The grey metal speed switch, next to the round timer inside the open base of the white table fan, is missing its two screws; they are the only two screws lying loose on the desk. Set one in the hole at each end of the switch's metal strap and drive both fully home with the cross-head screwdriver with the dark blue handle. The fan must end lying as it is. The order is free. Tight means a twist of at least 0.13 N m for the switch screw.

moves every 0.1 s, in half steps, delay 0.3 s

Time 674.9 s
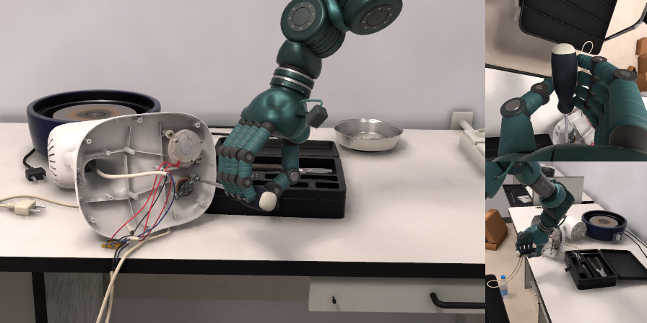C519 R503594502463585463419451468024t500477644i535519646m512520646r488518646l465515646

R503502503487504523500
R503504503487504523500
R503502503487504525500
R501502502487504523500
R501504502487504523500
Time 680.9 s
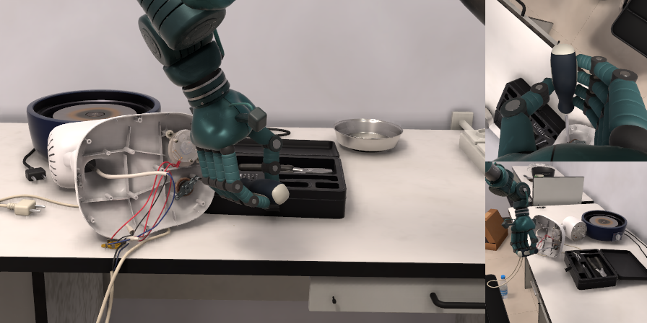C519 R506592501549587510431545443024t500477645i535519646m512519646r488518646l465516646

hold
hold
R499500502501500498500
hold
hold
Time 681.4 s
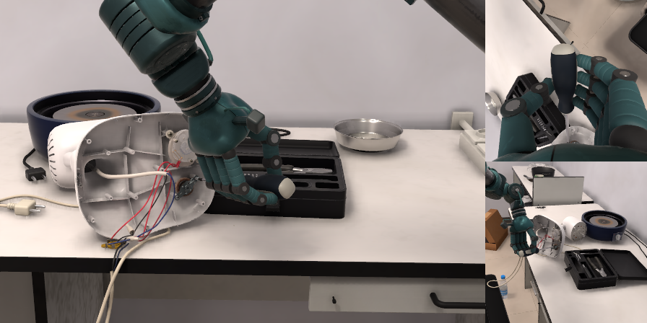C519 R507591502555582516439553441024t500477645i535519646m512519646r488518646l465516646

R500500500
hold
R499500504
hold
R499500504
hold
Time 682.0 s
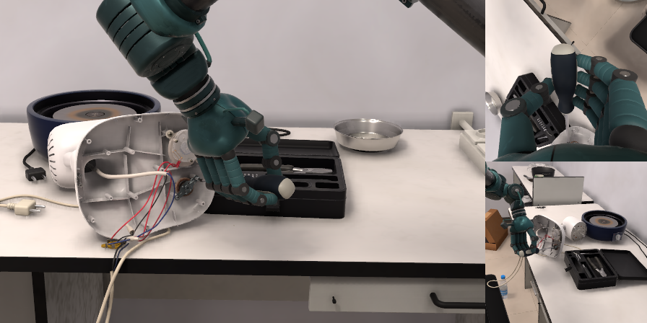C519 R507591502556581516439553441024t500477645i535519646m512519646r488518646l465516646

R500500500
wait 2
R499500502
R499500504
R498500506
hold
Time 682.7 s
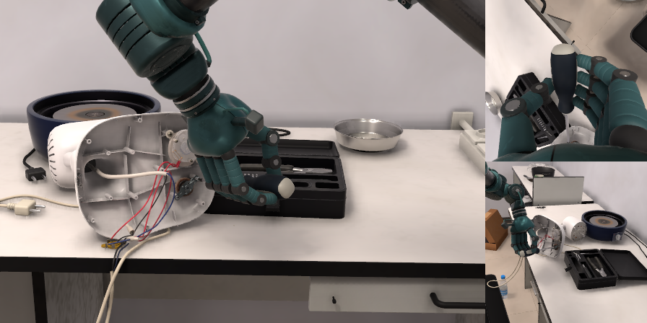C519 R507592503556581516439553441024t500477645i535519646m512519646r488518646l465516646

R498500501
hold
R499500502
hold
hold
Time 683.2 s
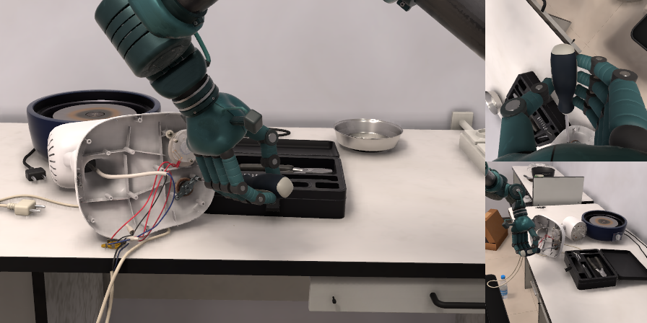C519 R506592504556581516439553441024t500477645i535519646m512519646r488518646l465516646

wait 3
R499500502
R499500502499500502500
R499500502496502505500
R499498502496502507500
R499498504493504510500
R499498504490504514500
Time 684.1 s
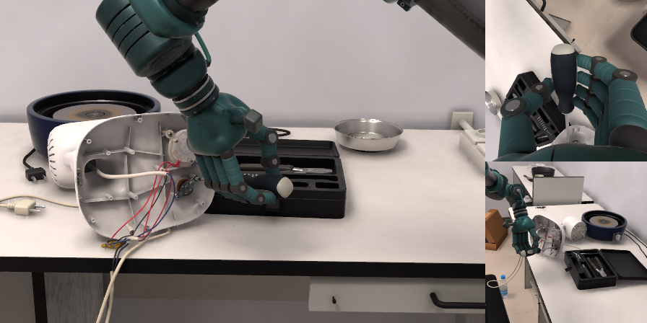C519 R506592504555582515438552441024t500477645i535519646m512519646r488518646l465516646

R501498504489504516500
R501496504489504516500
R501498504489506518500
R501498504486506519500
R501498504486506521500
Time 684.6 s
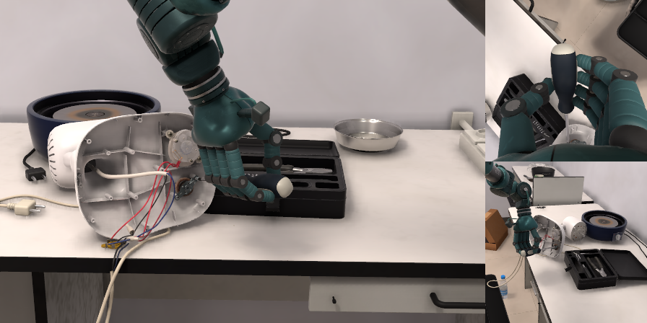C519 R507592504546589506431540440024t500477645i535519646m512519646r488518646l465516646

R501498504486506521500
R501498504486506521500
R503498505486506521500
R503498505485506523500
R503498505483506522500
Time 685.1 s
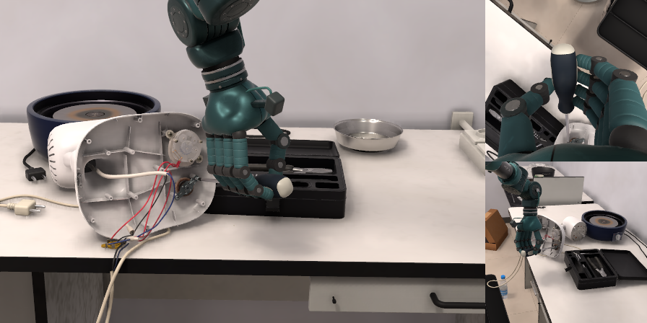C519 R507592505531595494423521440024t500477644i535519646m512519646r488518646l465516646

R503498505483506522500
R503498505486506521500
R503500505486506521500
R501500504486506521500
R501500504483506522500
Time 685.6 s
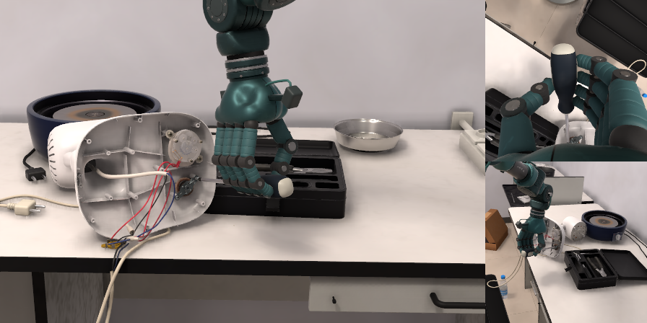C519 R507591505513597480418499443024t500477644i535519646m512519646r488518646l465516646

R503498505483508522500
R503500505485508523500
R503500503486506521500
R503502503486506521500
R503500505483506522500
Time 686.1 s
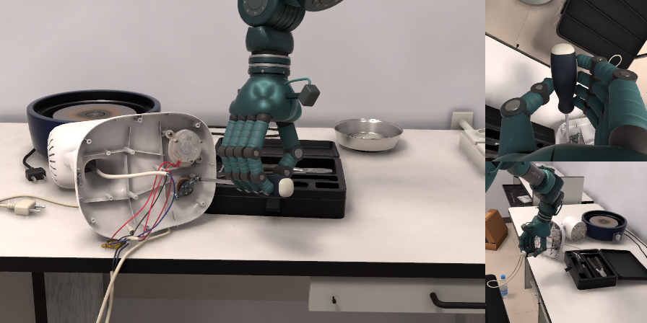C519 R508591505494595468417477449024t500477644i535518646m512519646r488518646l465516646

R503500505483506522500
R503502503486506521500
R503502503486506521500
R501502502486506521500
R503502503484506520500
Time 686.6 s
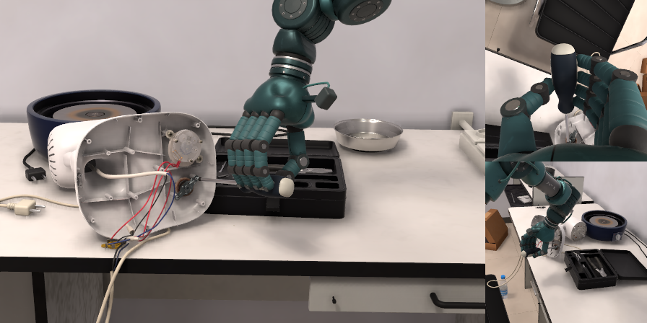C519 R508592506476587457421457457024t500477644i535518646m512519646r488518646l465516646

R503502503484506520500
R503502503486506521500
R501502502485506523500
R501502502484506520500
R501504502484506520500t500527489l500490497
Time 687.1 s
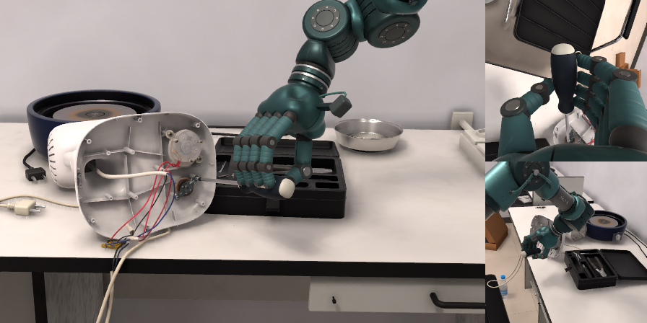C519 R509592506459575449428439467024t500477645i535519646m512519646r488518646l465516646

R503504503486506521500
R503504503486506521500
R501504502486506521500
R499504502486506521500
R501504502486506521500
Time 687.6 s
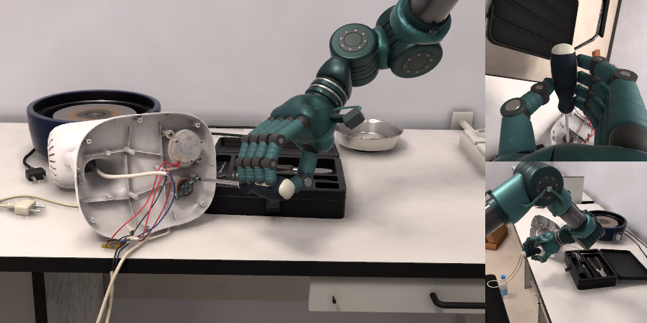C519 R509592506444560443439423480024t500477645i535519646m512519646r488518646l465516647

R501504502486506519500
R501502502490504514500
hold
hold
R499500496
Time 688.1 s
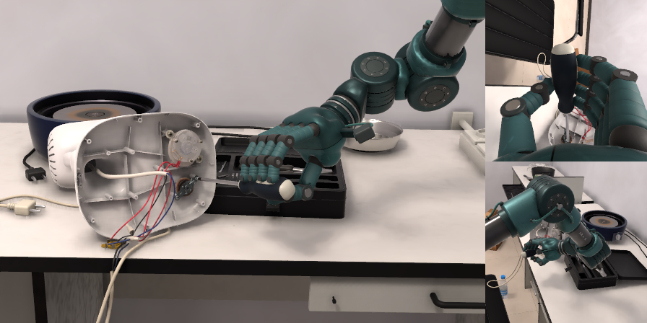C519 R510593506433544440451413492024t500477645i535519646m512519646r488518646l465516647

R500500492
R502498492
R502498494501500498500
R499498496508496488500
R497496497517492478500
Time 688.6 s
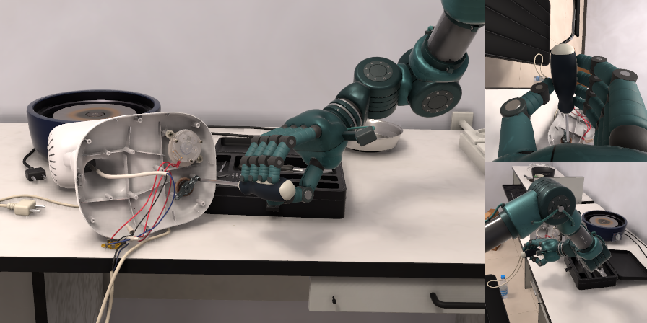C519 R510593505433543440452413492024t500476645i535518646m512519646r488518646l465516647

R496494499520492472500
R498494499520492472500
R496494499521492470500
R496494499523492471500
R496496499523492471500
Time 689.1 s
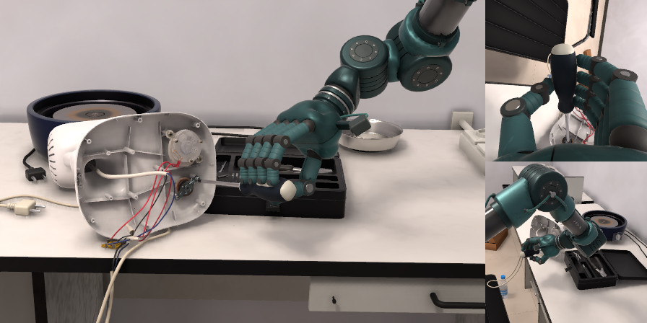C519 R509592505447563443436426477024t500476645i535518646m512519646r488518646l465516647

R496496499521490470500
R497496497521490470500
R495494496522492473500
R495496496522492473500
R494496498521492470500
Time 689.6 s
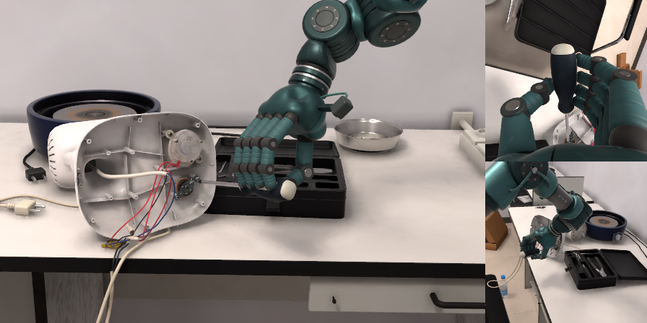C519 R509592504471584454423451460024t500476645i535518646m512519646r488518646l465516647

R495496496521492469500
R495496496523492471500
R495498496523490471500
R495500496521490470500
R495500496521492470500
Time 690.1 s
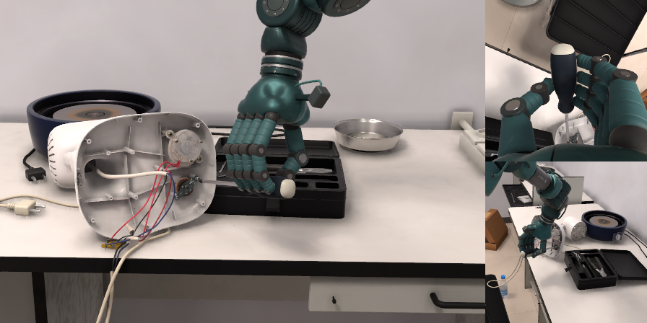C519 R508591504494594468417477449024t500476645i535518646m512519646r488518646l465516647

R495500496523492471500
R495500496523490471500
R495500496521490470500
R493502496521492470500
R493502496523492471500
